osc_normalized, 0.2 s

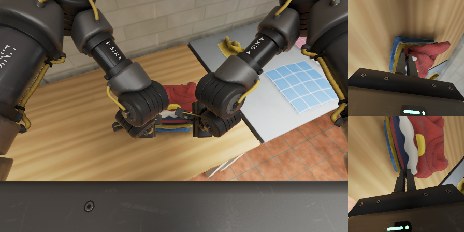R 406 -64 102, 45 25 -86, 89 2 47, 5. L 408 77 97, 47 -9 -88, 88 1 47, 5. Base. Head 0 60. Camera 117 0 639, 50 0 -87, 0 -100 0

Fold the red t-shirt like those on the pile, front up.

[0.029, 0.000, 0.029, -0.001, 0.016, 0.002, 0.93, 0.028, 0.000, 0.033, -0.013, 0.017, -0.002, 0.92, 0.000, 0.000, 0.000, 0.000, 0.000]
